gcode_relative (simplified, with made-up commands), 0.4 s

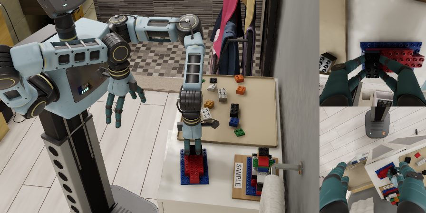R 336 -85 285, 0 0 -100, 0 100 0, 112, tips 19 -66 131, 19 66 131, -19 66 131, -19 -66 131. L 478 64 46, -1 0 -100, 52 -86 -1, 24, tips 19 19 130, 19 -21 130, -19 -21 130, -19 20 130. Base. Camera 984 -759 1062, -47 61 -64, 83 55 -8

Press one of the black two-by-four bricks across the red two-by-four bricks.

T1 G91 G1 X0.9 Y-0.3 Z-0.3
T2 G91 G1 X1.2 Y0.4 Z12.0 A0.0 B0.0 C0.0 S18.4
T2 M100 (thumb) 0.1 31.6 16.7
T2 M100 (index) 0.0 -46.2 31.8
T2 M100 (middle) 0.0 -45.1 30.6
T2 M100 (ring) 0.0 44.6 30.7
